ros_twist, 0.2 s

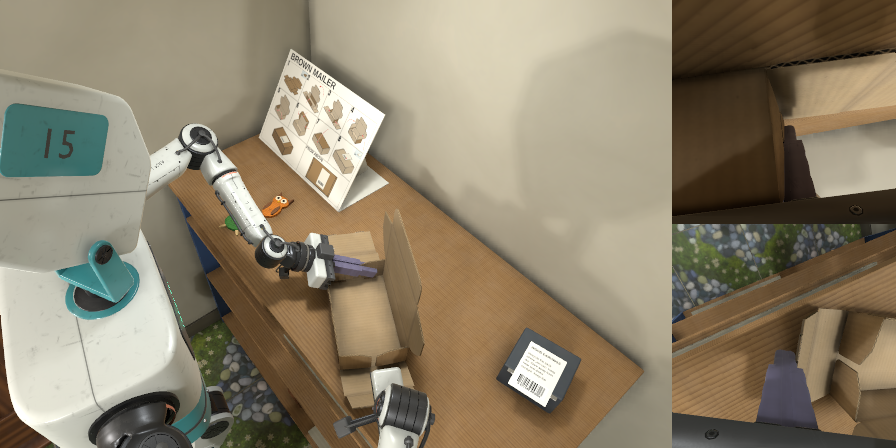R 410 -250 66, 12 31 -94, 34 88 34, 0. L 582 59 32, 83 -32 -45, 35 94 -1, 2. Base. Camera 180 -496 979, 32 58 -75, 87 -49 0

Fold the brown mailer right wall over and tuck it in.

right_twist: {linear: {x: 0.033, y: 0.092, z: 0.123}, angular: {x: 0.29, y: -0.07, z: 0.00}}
right_gripper: {position: 0.020}
left_twist: {linear: {x: 0.000, y: 0.000, z: 0.000}, angular: {x: 0.00, y: 0.00, z: 0.00}}
left_gripper: {position: 0.000}
cmd_vel: {linear: {x: 0.000, y: 0.000}, angular: {z: 0.00}}
